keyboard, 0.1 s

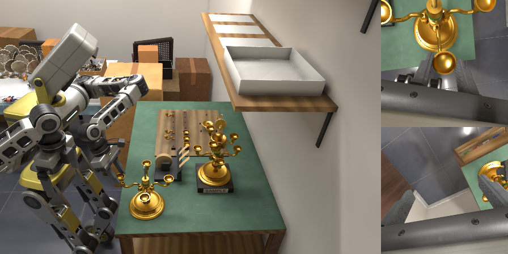R -341 618 582, 0 100 0, 21 0 98, 110. L -233 786 759, 41 91 -9, -26 2 -97, 38. Base. Camera 966, 3 58 81, 100 -5 0

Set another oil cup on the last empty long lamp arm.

L> d2 f1 w1 x37
